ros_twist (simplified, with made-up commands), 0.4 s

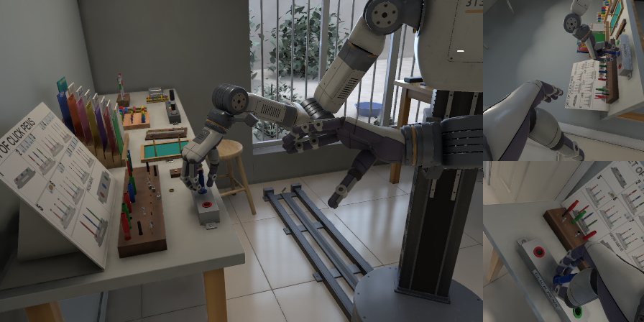R 386 -600 56, -2 -3 -100, 87 -49 0, 19, tips 16 29 123, 24 61 124, 6 65 125, -10 41 58, -22 40 53. L 563 -299 208, 48 -71 -52, 51 71 -49, 96, tips 15 12 123, 21 -106 124, 4 -106 125, -13 -107 122, -28 -104 102. Base. Camera 1085 -206 453, -85 -35 -39, -37 93 -4

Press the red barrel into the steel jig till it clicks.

right_twist: {linear: {x: 0.001, y: -0.001, z: 0.071}, angular: {x: 0.00, y: 0.00, z: -0.01}}
right_gripper: {position: 0.022}
right_thumb: {thumb_x: -0.001, thumb_y: 0.003, thumb_z: 0.002}
right_index: {index_x: 0.000, index_y: 0.003, index_z: 0.001}
right_middle: {middle_x: 0.000, middle_y: 0.000, middle_z: 0.000}
right_ring: {ring_x: 0.000, ring_y: 0.001, ring_z: 0.007}
right_little: {little_x: 0.000, little_y: 0.001, little_z: 0.004}
left_twist: {linear: {x: 0.000, y: 0.000, z: 0.000}, angular: {x: 0.00, y: 0.00, z: 0.00}}
left_gripper: {position: 0.096}
left_thumb: {thumb_x: 0.000, thumb_y: 0.000, thumb_z: 0.000}
left_index: {index_x: 0.000, index_y: 0.000, index_z: 0.000}
left_middle: {middle_x: 0.000, middle_y: 0.000, middle_z: 0.000}
left_ring: {ring_x: 0.000, ring_y: 0.000, ring_z: 0.000}
left_little: {little_x: 0.000, little_y: 0.000, little_z: 0.000}
cmd_vel: {linear: {x: 0.000, y: 0.000}, angular: {z: 0.000}}
